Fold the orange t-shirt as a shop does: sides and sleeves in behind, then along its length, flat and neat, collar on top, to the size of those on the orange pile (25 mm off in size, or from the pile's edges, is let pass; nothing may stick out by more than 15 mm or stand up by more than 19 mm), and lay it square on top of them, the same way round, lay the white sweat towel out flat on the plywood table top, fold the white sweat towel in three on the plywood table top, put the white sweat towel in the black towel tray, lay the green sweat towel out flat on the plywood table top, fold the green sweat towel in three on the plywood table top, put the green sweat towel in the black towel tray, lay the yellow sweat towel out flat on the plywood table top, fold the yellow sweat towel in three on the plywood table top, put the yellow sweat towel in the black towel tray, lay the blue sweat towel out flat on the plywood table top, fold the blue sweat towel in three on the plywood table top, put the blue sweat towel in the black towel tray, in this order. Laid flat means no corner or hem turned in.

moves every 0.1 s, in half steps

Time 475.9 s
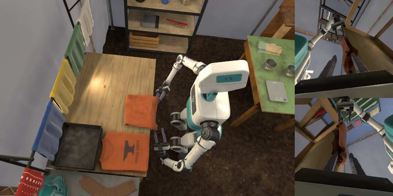C563 R542882435463463415574433497046e595841517 L545896376478458588415553504060e585857295

L503506475
L500502478
L495496483
L490490485500500500497
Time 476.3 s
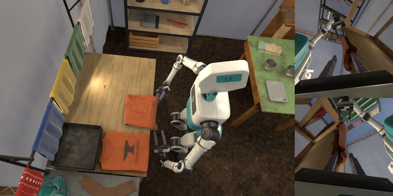C563 R542882435463463415574433497046e595841517 L545896371478458588415553504060e586857294

L487484490
L486482493
L490488497
hold
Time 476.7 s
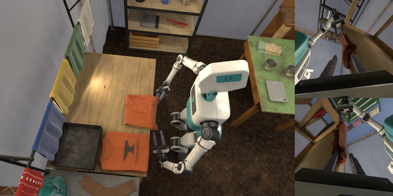C563 R542882435463463415574433497046e595841517 L542893370478458588415553504057e585854292

hold
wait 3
L500498504
L497496510
R498498501 L496492512
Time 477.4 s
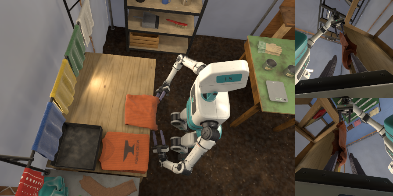C563 R542882435463463415574433497046e595841517 L542893372478458588415553504057e585854292

L495492515
L494492517e488496503
R498498501500500500497 L495490519500500500497
L496490521
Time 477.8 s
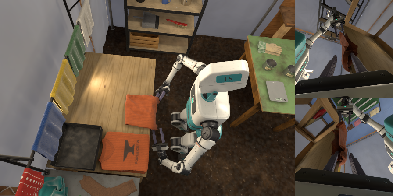C563 R542882435463463415574433497046e595841517 L541891375478458588415553504057e583853292

R497498499 L496492521
L495490519
R499498498 L495490519
R500498500 L496492517
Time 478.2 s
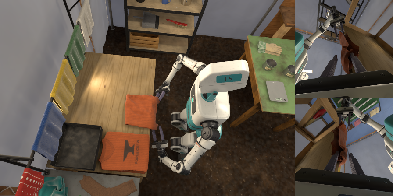C563 R541881435463463415574433497043e594841517 L540889380478458588415553504054e582853292

R498498501 L496492517
L497494514
L496496512
L499496507
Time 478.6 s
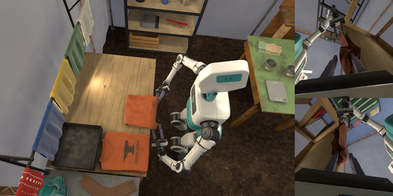C563 R541881435463463415574433497043e594841517 L539888382478458588415553504054e581853293

hold
hold
hold
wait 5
R499498498500502500500 L499500503499496498500
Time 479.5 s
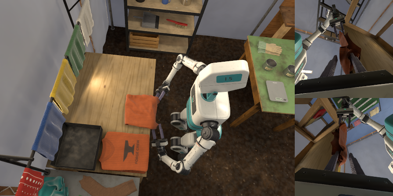C563 R541881435462463415574433496043e594841517 L539887383477458588415553504054e581853293

R499498496502504499500 L500498504496492495500
R499498498503504497500 L501498504493488492500
R499498498505504496500 L500498504490486491500
R499498498505506496500e503484512 L498500505490486491500
